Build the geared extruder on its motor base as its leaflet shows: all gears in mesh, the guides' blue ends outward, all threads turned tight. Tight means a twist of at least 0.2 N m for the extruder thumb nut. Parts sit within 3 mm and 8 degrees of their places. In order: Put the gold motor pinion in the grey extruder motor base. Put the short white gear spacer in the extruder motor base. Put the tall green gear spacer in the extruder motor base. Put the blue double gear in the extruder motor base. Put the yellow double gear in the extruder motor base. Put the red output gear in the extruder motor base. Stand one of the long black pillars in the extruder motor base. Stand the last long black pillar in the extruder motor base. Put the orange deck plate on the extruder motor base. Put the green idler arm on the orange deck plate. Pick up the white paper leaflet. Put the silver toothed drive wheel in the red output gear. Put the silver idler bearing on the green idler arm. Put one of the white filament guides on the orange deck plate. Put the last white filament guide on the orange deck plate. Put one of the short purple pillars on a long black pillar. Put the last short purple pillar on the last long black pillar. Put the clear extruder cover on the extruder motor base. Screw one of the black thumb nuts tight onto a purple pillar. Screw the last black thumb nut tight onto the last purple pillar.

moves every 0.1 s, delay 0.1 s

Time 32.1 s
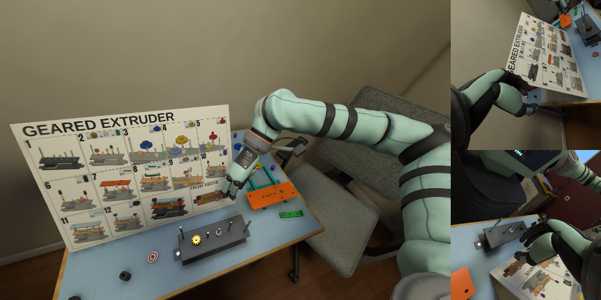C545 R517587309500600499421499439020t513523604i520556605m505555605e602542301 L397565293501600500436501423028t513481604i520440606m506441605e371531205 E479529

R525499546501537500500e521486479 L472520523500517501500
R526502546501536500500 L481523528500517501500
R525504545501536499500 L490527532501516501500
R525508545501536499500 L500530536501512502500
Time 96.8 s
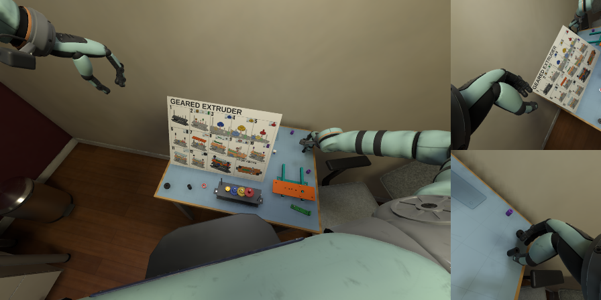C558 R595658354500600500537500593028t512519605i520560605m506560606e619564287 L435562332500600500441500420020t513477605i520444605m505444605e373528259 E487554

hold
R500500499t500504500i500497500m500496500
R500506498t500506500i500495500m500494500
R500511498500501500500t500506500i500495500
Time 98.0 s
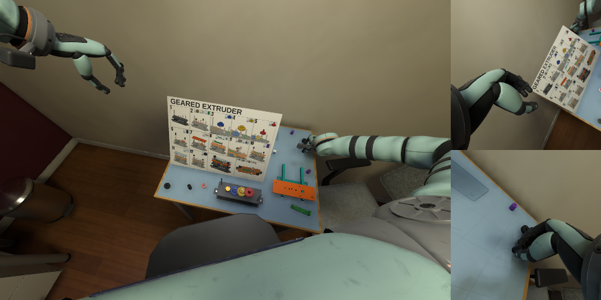C558 R596664354500600500538500592009t512527605i521549606m506548606e618569288 L435562332500600501441500420020t513477605i520444605m505444605e373528259 E487554

hold
Ri499491496m500493497
hold
hold
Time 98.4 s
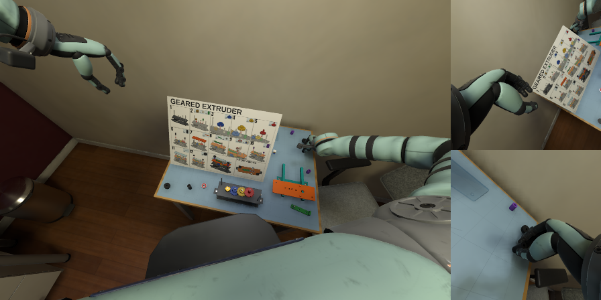C558 R596664354500600500538500592006t513530604i521551605m505548605e617569288 L435562332500600501441500420020t513477605i520444605m505444605e373528259 E487554

hold
hold
hold
R495486495500497500500
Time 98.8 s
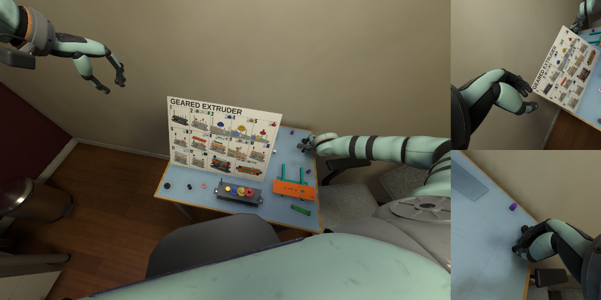C558 R596664354500600500538500592006t513530604i521550605m506548605e617569288 L435562332500600501441500420020t513477605i520444605m505444605e373528259 E487554

R489474490500493500500
R478475478501487500500
R467481467501480500500
R462484463500477500500
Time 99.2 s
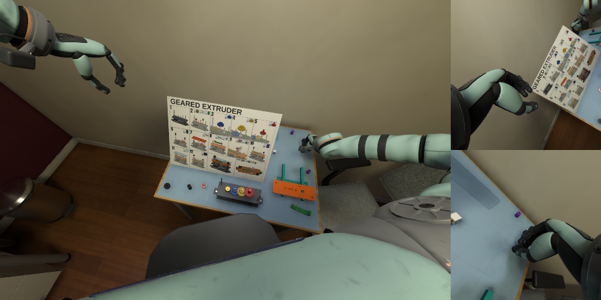C558 R588656347500600501523499597006t513530604i521550605m506548605e621563285 L435562332500600500441500420020t513477605i520444605m505444605e373528259 E487554

R461484462500476500500e505486494
R461484463500476500500
R460484465500476500500
R458485466500475500500
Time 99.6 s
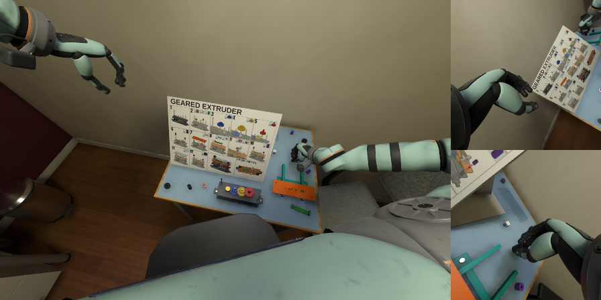C558 R569648330501600502483498598006t513530604i521550605m506548605e624556281 L435562332500600500441500420020t513477605i520444605m505444605e373528259 E487554

R456485468500475500500
R454484473500476500500
R452484476500476500500
R450484480500476501500e488508520
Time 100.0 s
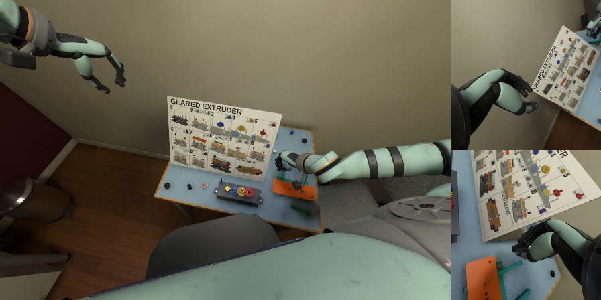C558 R549642318501600503448498585006t513530604i521550605m506548605e622558284 L435562332500600501441500420020t513477605i520444605m505444605e373528259 E487554

R450484484500477501500e484508526
R449484487500477500500
R447485489500477501500
R447485491501478501500
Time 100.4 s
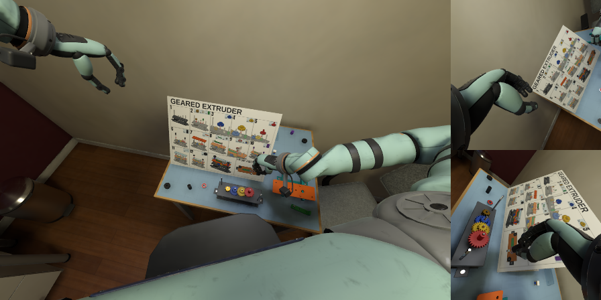C558 R526635312499600503421497562006t513530604i521550605m506548605e613563297 L435562332500600501441500420020t513477605i520444605m505444605e373528259 E487554

R448484491501478501500
R449484492500478501500e459498537
R451487492500480501500
R463497494500485500500
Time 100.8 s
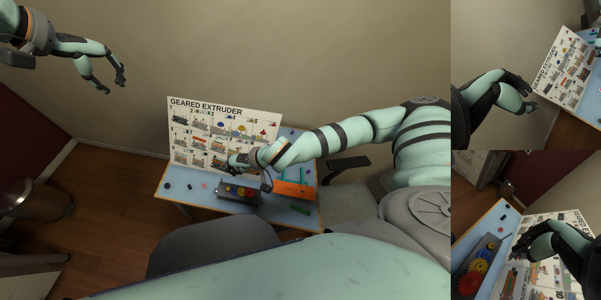C558 R503629309498600504406496533006t513530604i521550605m506548605e596564312 L435562332500600501441500420020t513477605i520444605m505444605e373528259 E487554

R479507496500491500500
R491506497500496501500
hold
hold
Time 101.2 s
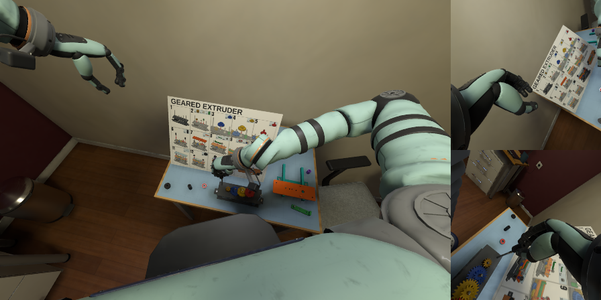C558 R497632308497600504403496525006t513530604i521550605m506548605e590566315 L435562332500600501441500420020t513477605i520444605m505444605e373528259 E487554

Ri497490497
hold
hold
R501499500
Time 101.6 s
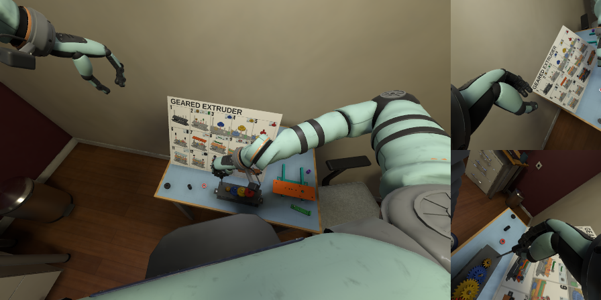C558 R497632308497600504403496525006t513530604i520550605m506548605e590566315 L435562332500600501441500420020t513477605i520444605m505444605e373528259 E487554

hold
R501499499
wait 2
R500499499
R501501499
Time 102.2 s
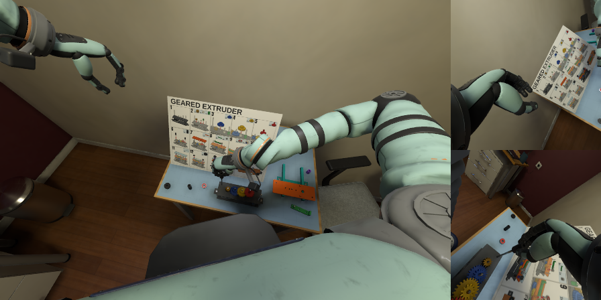C558 R497632308497600504403496525006t513530604i520550606m506548605e590566315 L435562332500600501441500420020t513477605i520444605m505444605e373528259 E487554

R501503499500500501500
R501503499
R501503499
R500504499
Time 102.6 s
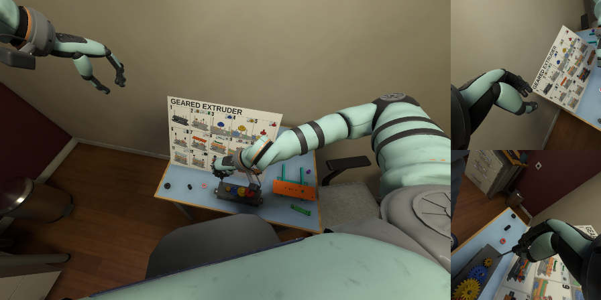C558 R497633308496600503403495525006t513530604i520550606m506548605e591568314 L435562332500600501441500420020t513477605i520444605m505444605e373528259 E487554

R500504499
hold
hold
R500507499
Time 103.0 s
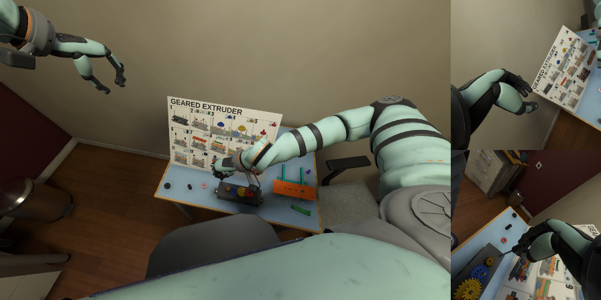C558 R497635308496600504403495525006t513530604i520550606m506548605e591569314 L435562332500600501441500420020t513477605i520444605m505444605e373528259 E487554

R500516499
R501520499
R501521499
R500521499
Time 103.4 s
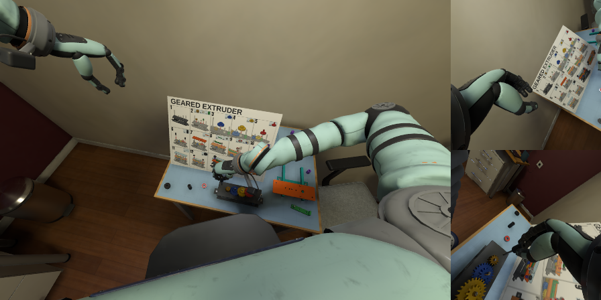C558 R498643308496600503403495525006t513530604i520550606m506548605e590575312 L435562332500600501441500420020t513477605i520444605m505444605e373528259 E487554

R500520499
R501515499t501515495
R501510499
R500505499
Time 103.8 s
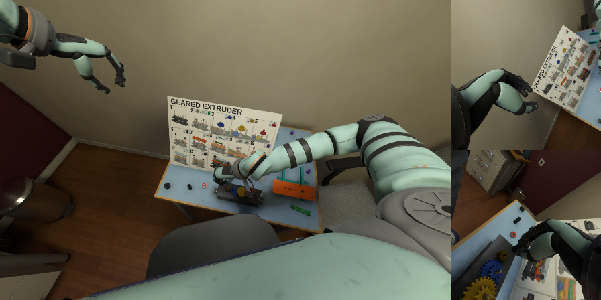C558 R497650308496600503403495525006t513530604i520550606m506548605e589579310 L435562332500600501441500420020t513477605i520444605m505444605e373528259 E487554

hold
hold
R501499500t501512496i499492497m500495498
R501500500t500504499i499497499m500498499
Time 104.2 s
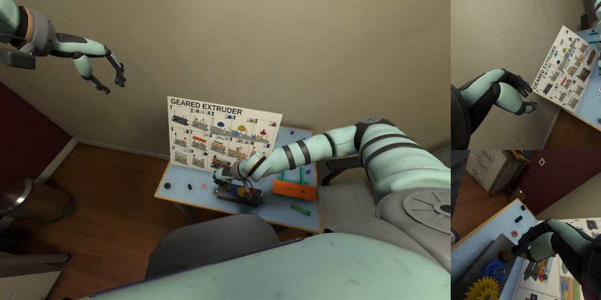C558 R497652308496600504403495525007t512530604i520550605m505547605e589580310 L435562332500600501441500420020t513477605i520444605m505444605e373528259 E487554

Rt500499500i500501500m500501500
R500499499t500499500i500502500
Rt500498500i500502500m500502500
R501496499t500498500i500503500m500503500
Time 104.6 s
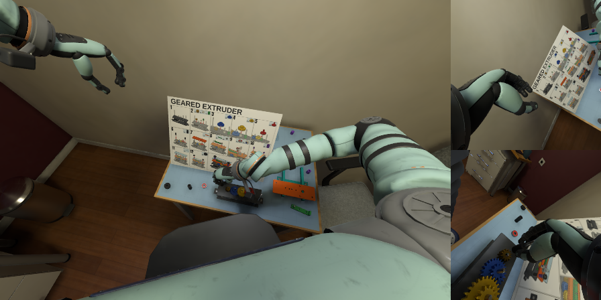C558 R497652309496600504403495525011t512527605i520552606m506549605e589580310 L435562332500600501441500420020t513477605i520444605m505444605e373528259 E487554

R501486499t500495500i500505500m500508500
R499476496t501491500i500508500m500511500
R493477486500502500500t501493500m500509500
R487485477499503499500m500505500e487508503
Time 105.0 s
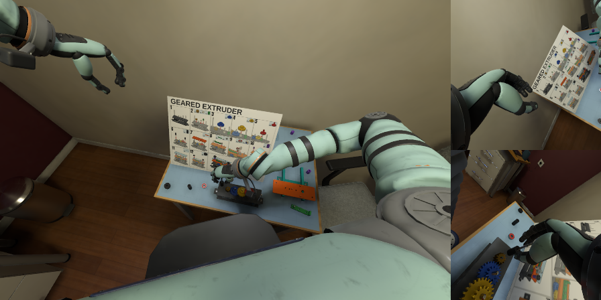C558 R497645307496600504403495525023t512522605i520558606m506557605e590578311 L435562332500600501441500420020t513477605i520444605m505444605e373528259 E487554

R478502477499504499500i500501500e475521502
R469517484499505499500
R462521497499505499500
R459520508499504499500
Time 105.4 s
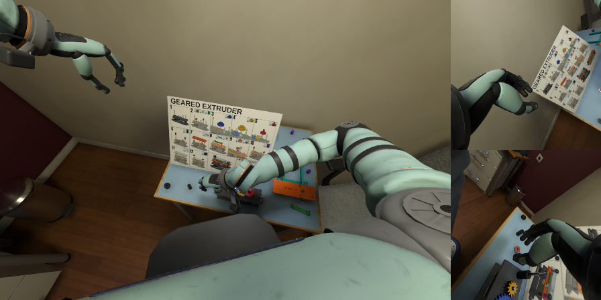C558 R483650300498600502406498533029t513519605i520560606m506560605e576589311 L435561332500600501441500420020t513477605i520444605m505444605e373528259 E487554

R459517516499503499500
R462514518499503499500
R470510516500503500500
R479507512
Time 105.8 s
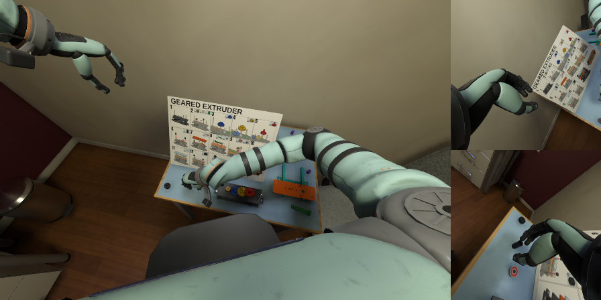C558 R468656306500600500407501537029t513519605i520560606m506560605e562592312 L435562332500600501441500420020t513477605i520444605m505444605e373528259 E487554

R489503507
hold
hold
hold
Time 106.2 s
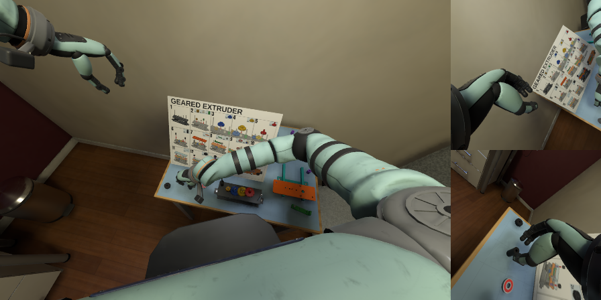C558 R464658309500600500407500538029t513519605i520560606m506560605e556593312 L435562332500600501441501420020t513477605i520444605m505444605e373528259 E487554

hold
hold
R501505499t500506500i500494500m500495500
R501511499
R501512499t500506500i500494500m500495500e496503497
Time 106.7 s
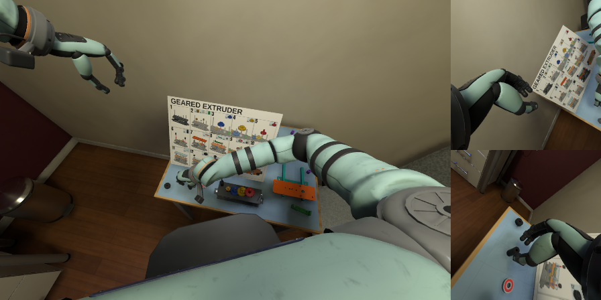C558 R464659309500600500407500538027t513520605i520559606m506560605e556594311 L435562332500600501441501420020t513477605i520444605m505444605e373528259 E487554

R502511499t500505500i500494500m500494500
R501506500t500505500i500494500m500495500
Rt500505500i500494500m500494500
Rt500505500i500493500m500494500
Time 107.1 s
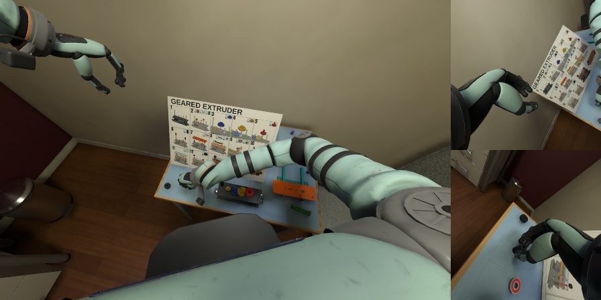C558 R464664309500600500407500538013t513526605i520551606m506553606e555596310 L435562332500600501441501420020t513477605i520444605m505444605e373528259 E487554

Rt500500499i499498500m500494500
Rt500507497i499496498m499498498
Rt501514495i498494497m499496497
Rt502520493i498492496m499495496
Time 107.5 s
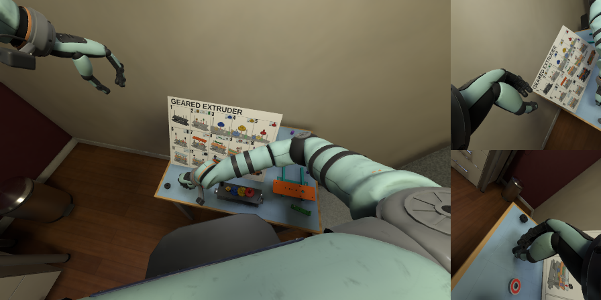C558 R464664309500600500407500538009t513527604i520548606m505549606e555596310 L435562332500600501441501420020t513477605i520444605m505444605e373528259 E487554

Rt502518494i498492497m500494497
R501496499t502516495m500493497
R501485499i498491497
R501473499
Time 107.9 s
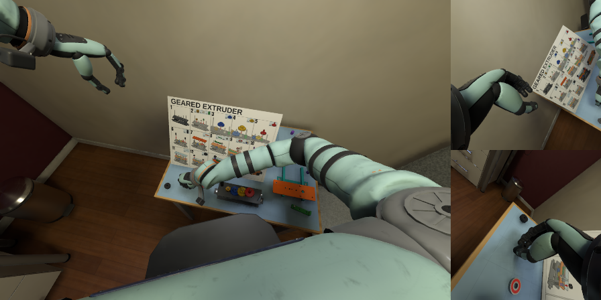C558 R464664309500600500407500538007t512530604i520549606m505550605e555595310 L435562332500600501441501420020t513477605i520444605m505444605e373528259 E487554

R502464499
R505458499500498500500
R515459496500493500500
R526464493500488499500e523466517
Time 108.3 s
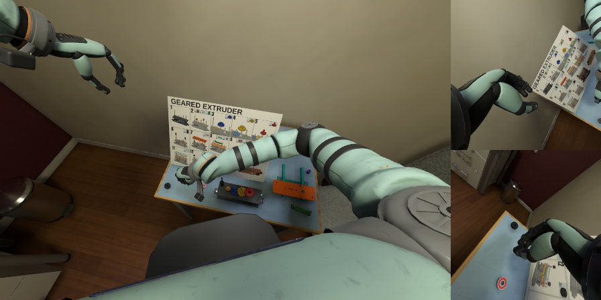C558 R465649309500600500407499537007t512530604i520549606m505550605e558589315 L435562332500600501441501420020t513477605i520444605m505444605e373528259 E487554

R537474491499483500500e533463514
R546484489499479500500
R551490487500476500500
R552492487500475500500
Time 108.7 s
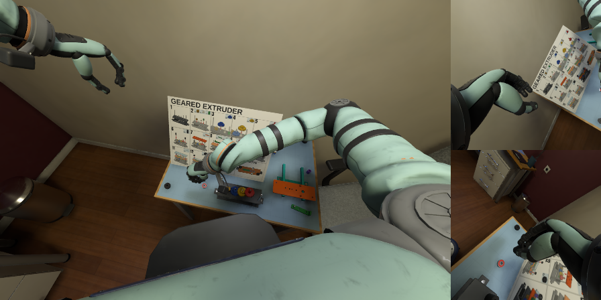C558 R482637304500600501400499508007t512530604i520549606m505550605e577570320 L435562332500600501441501420020t513477605i520444605m505444605e373528259 E487554

R551493487499476499500
R551493487499476499500
R551493487499475499500
R551493488499476499500
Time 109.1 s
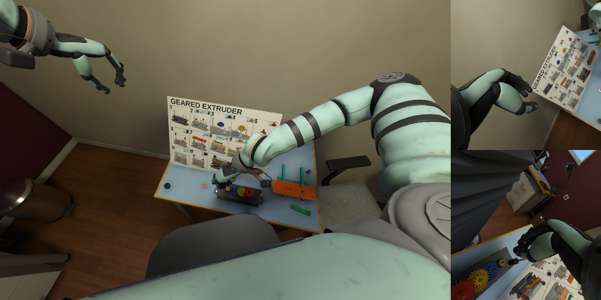C558 R505634298500600501404500471007t512530604i520549606m505550605e588549319 L435562332500600501441500420020t513477605i520444605m505444605e373528259 E487554

R550493489500477499500
R547494489500478499500
R538496489499481500500
R527498492499487500500
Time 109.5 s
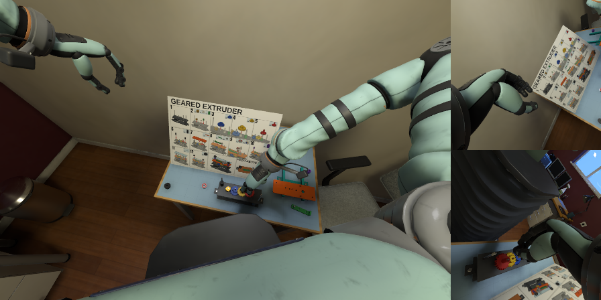C558 R526632294500600500420500441007t512530604i520549606m505550605e599540312 L435562332500600501441501420020t513477605i520444605m505444605e373528259 E487554

R514499496500493500500
R504499499
hold
R499499499500500499500
